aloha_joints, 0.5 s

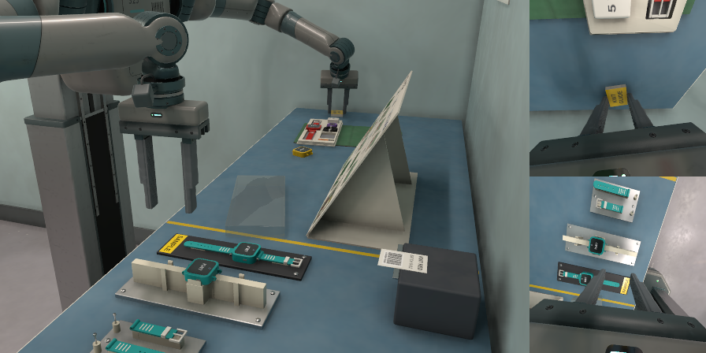R joints 67 81 -71 135 -95 90 -42, 392 -409 136, -1 0 -100, -100 -8 1, 57. L joints 65 80 -88 94 59 -82 -57, 454 726 20, -9 46 -88, -98 -20 0, 44. Torso joints 691. Base. Camera 769 -1043 472, -30 88 -38, 95 32 -1
[1.131, 1.394, -1.534, 1.634, 1.025, -1.427, -0.993, 0.34, 1.168, 1.422, -1.232, 2.353, -1.651, 1.570, -0.730, 0.45, 0.691, 0.000, 0.000, 0.000]

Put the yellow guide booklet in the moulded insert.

[1.153, 1.409, -1.516, 1.653, 1.035, -1.462, -1.010, 0.30, 1.168, 1.422, -1.232, 2.353, -1.651, 1.570, -0.730, 0.45, 0.691, 0.000, 0.000, 0.000]
